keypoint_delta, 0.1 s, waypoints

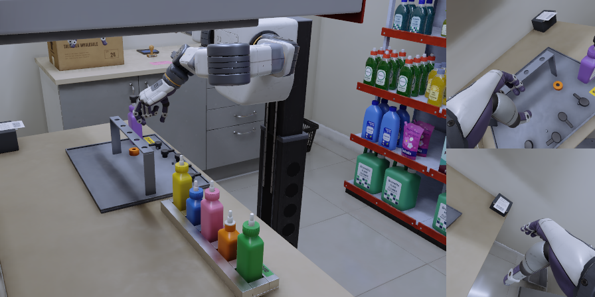R -498 316 1735, 0 100 0, -90 0 -43, 96, tips 15 -12 123, 21 106 124, 4 106 125, -13 107 122, -28 104 102. L -210 472 1336, -4 98 18, 96 0 26, 43, tips 15 -18 124, 24 -76 125, 6 -75 125, -10 -40 66, -21 -39 60. Base. Camera 640, 1 39 92, 100 -1 0

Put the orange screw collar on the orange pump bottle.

R500500500500500499500500499t500500500 L489505530487500508500499497t500500500i500500500r500499499l500500499 B500500500
